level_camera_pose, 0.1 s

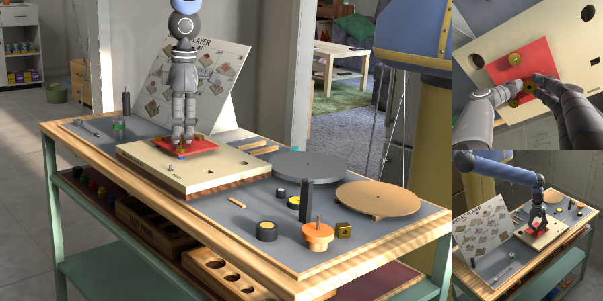R -100 410 1274, -3 100 -3, 16 -3 -99, 15, tips 0 -19 176, 15 17 178, -15 21 178. Base. Camera 500, 1 33 94, 100 -3 0
R475603568497600497516497401015t500500500i500500500m500500500 B500500500

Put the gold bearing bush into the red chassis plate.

R475603569497600497516497401001t500505498i500497499m500495498
